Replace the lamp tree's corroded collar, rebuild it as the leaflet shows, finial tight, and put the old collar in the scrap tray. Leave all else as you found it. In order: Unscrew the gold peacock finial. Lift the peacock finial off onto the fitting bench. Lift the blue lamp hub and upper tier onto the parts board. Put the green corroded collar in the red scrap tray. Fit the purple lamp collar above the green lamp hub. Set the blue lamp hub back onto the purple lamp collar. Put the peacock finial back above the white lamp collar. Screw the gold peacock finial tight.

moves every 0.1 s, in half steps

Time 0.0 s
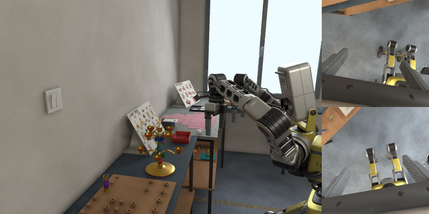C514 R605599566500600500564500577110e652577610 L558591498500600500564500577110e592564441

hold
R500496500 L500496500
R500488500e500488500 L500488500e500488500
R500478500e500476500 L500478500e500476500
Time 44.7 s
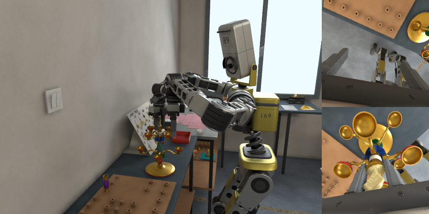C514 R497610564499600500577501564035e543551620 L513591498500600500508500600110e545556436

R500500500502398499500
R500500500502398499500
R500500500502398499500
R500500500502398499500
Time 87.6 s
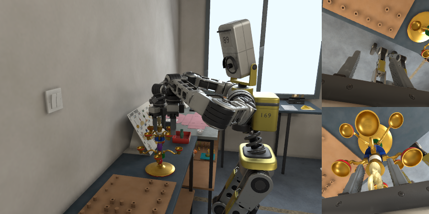C514 R497611564500600500573500568048e543551620 L513591498500600500509500600062e545554436

R499500498500392500500e500504500
R500500500500392500500
R500500500500392500500
R500502500500392500500
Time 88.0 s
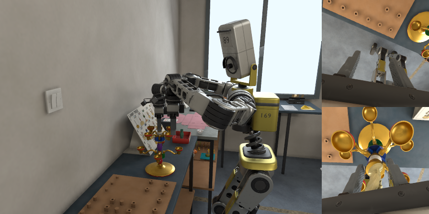C514 R497610564500600500489500599048e542553621 L513591498500600500509500600062e545554436

R500500500500392500500
R500500500500416500500
R502500499500460500500
R500500500500490500500
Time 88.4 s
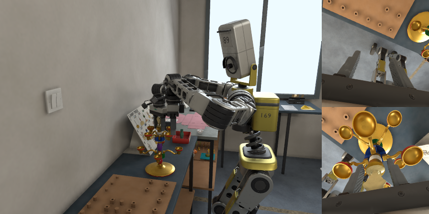C514 R497611564500600500436500577048e542555621 L513591498500600500509500600062e545554436

hold
hold
R500500500500500500460
R500500500500500500460
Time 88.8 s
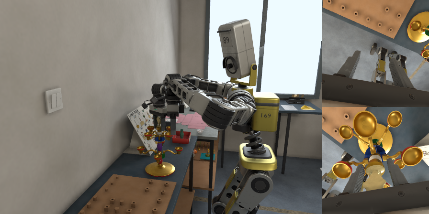C514 R497611564500600500436500576037e542555621 L513591498500600500509500600062e545554436

R500500500500500500463
hold
R500500500500526500500
R500500500500570500500
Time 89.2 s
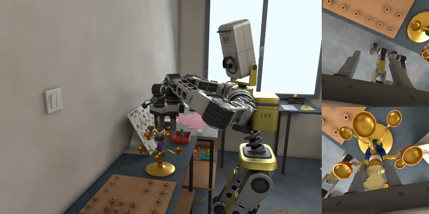C514 R497611564500600500442500581035e542555621 L513591498500600500509500600062e545554436

R500500500500598500500
R500500500502606499500e503486498
R500500500502608499500
R500500500500610500500
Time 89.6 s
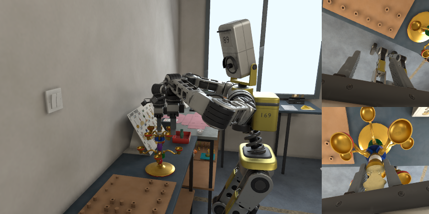C514 R497611564500600500516500599035e542552621 L513591498500600500509500600062e545554436

R500500500502610499500
R500500500502608499500
R500500500502608499500e504484495
R500500500502608499500
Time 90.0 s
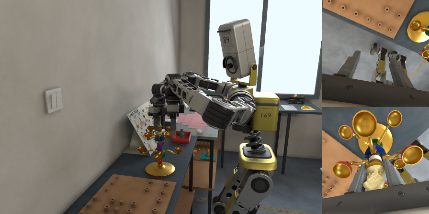C514 R497611564500600499577500564035e543550620 L513591498500600500509500600062e545554436

R500500500502608499500
R500500500502610499500
R500500500502610499500
R500500500502608499500e506478491
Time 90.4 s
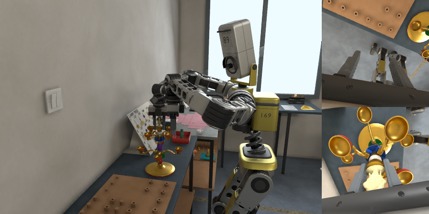C514 R497611564500600500599500486035e544547619 L513591498500600500509500600062e545554436

R500500500500608497500
R500500500499610498500
R500500500500610500500
R500500500499608498500
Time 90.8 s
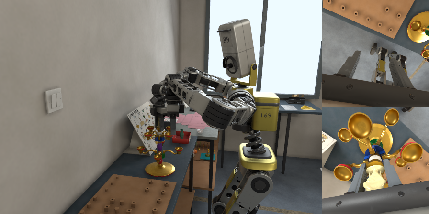C514 R497611564500600500548500412035e544543617 L513591498500600500509500600062e545554436

R500500500499608498500
R500500500500608500500
R500500500500608500500e508478487
R500500500500608500500
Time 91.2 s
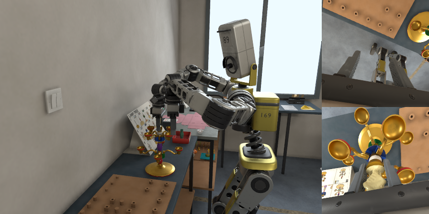C514 R497611564500600500468500405035e546539615 L513591498500600500509500600062e545554436

R500500500500610500500
R500500500500610500500
R500500500500608500500
R500500500500608500500
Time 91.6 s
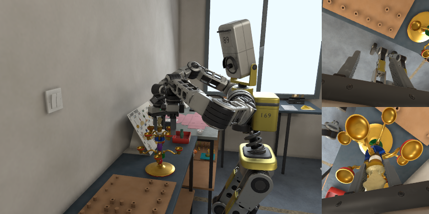C514 R497611564500600500409500460035e547535612 L513591498500600500509500600062e545554436

R500500500500608500500
R500500500500608500500
R500500500500584500500e510480479
R500500500500540500500
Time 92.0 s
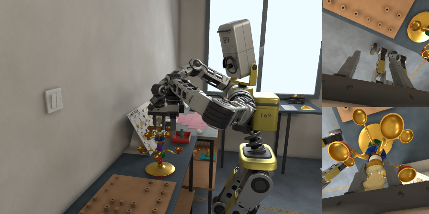C514 R497611564500600500406500533035e549531608 L513591498500600500509500600062e545554436

R500500500500510500500
hold
hold
R500500500500500500514
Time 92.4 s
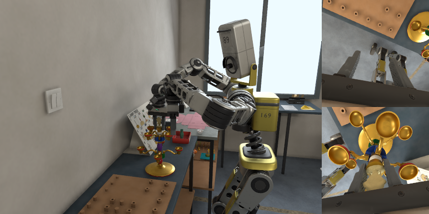C514 R497611564500600500407500537035e549530607 L513591498500600500509500600062e545554436

R500500500500500500513
hold
hold
R500500500500474500500
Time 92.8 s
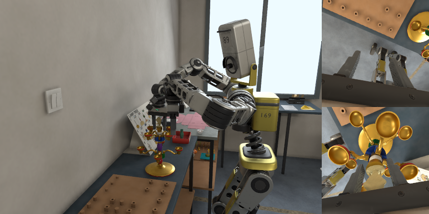C514 R497611564500600500406500535048e549530607 L513591498500600500509500600062e545554436

R500500500500432500500
R500500500500402500500
R500500500500392500500
R500500500500392500500
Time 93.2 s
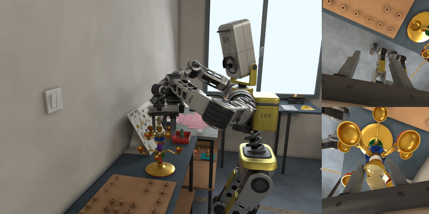C514 R497611564500600500407500464048e547534611 L513591498500600500509500600062e545554436

R500500500500392500500
R500500500500392500500
R500502500500392500500
R500502500500392500500
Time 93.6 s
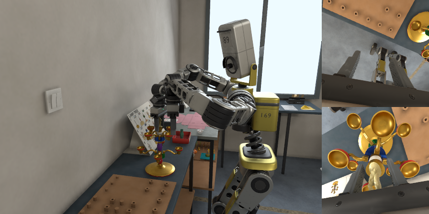C514 R497611564500600500464500407048e546539615 L513591498500600500509500600062e545554436

R500500500500392500500
R500500500500390500500
R500500500498390501500e497512509
R500500500499392498500
